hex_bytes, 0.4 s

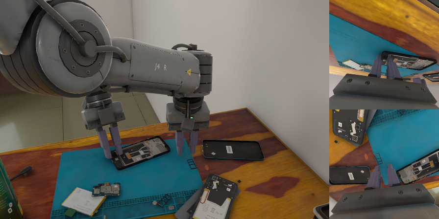R 53 473 560, 0 100 0, -99 0 -11, 22. L -133 490 564, 24 86 -44, 88 0 48, 19. Base. Camera 513, 0 54 84, 100 0 0

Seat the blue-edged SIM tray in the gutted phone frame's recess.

8197A086980F802656C46800800800800800800DBF800800800
